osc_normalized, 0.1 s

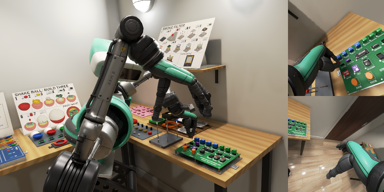R 299 -434 327, 0 -1 -100, 100 0 0, 96, tips 15 -12 123, 21 106 124, 4 106 125, -13 107 122, -28 104 102. L 446 10 73, 4 3 -100, -82 -57 -5, 0, tips 15 -39 125, 16 -55 126, 6 -44 66, -10 -41 59, -22 -40 54. Base. Camera 190 -928 486, 5 98 -21, 99 -7 -9

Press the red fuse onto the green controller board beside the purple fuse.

[0.000, 0.000, 0.000, 0.000, 0.000, 0.000, -1.00, 0.000, 0.000, 0.000, 0.000, 0.000, 0.000, 0.000, 0.000, 0.000, 0.000, 0.000, 0.000, 0.000, 0.000, 0.000, 0.000, 0.000, 0.000, 0.000, 0.000, 0.000, 1.00, 0.000, 0.000, 0.000, 0.000, 0.000, 0.000, 0.000, 0.000, 0.000, 0.000, 0.000, 0.000, 0.000, 0.000, 0.000, 0.000, 0.000, 0.000]
